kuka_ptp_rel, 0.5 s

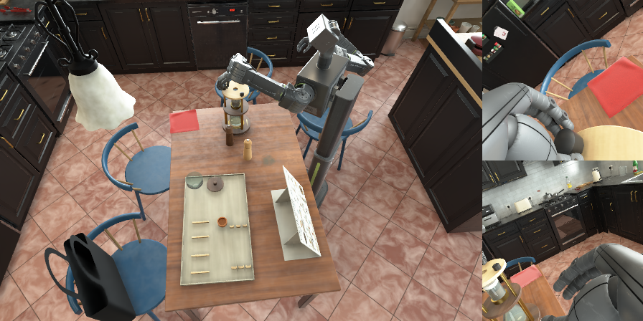R joints -49 43 67 130 120 -67 22, 301 -343 448, 8 86 -50, 100 -9 0, 27, tips 13 20 105, 18 59 106, 3 59 106, -11 60 102, -23 61 92. L joints 111 17 -126 91 77 -79 122, 579 123 349, -1 0 -100, -66 -75 1, 23, tips 13 -21 105, 20 -56 105, 5 -57 105, -8 -34 56, -18 -33 50. Torso joints 863. Base. Camera -268 1220 1516, 32 -49 -81, -84 -55 0

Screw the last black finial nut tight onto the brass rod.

R: PTP_REL {A1 0.01, A2 0.20, A3 0.00, A4 0.09, A5 -0.07, A6 0.14, A7 0.25}
L: PTP_REL {A1 1.18, A2 13.71, A3 -0.13, A4 10.99, A5 -13.75, A6 24.06, A7 -33.74}
L: GRIP(1.7)
L: SET_thumb({thumb_x 3.2, thumb_y -29.4, thumb_z -12.5})
L: SET_index({index_x -1.5, index_y 13.5, index_z -4.7})
L: SET_middle({middle_x -1.0, middle_y 12.8, middle_z -5.7})
L: SET_ring({ring_x 0.0, ring_y 0.0, ring_z -3.3})
L: SET_little({little_x 0.7, little_y -1.0, little_z -3.5})
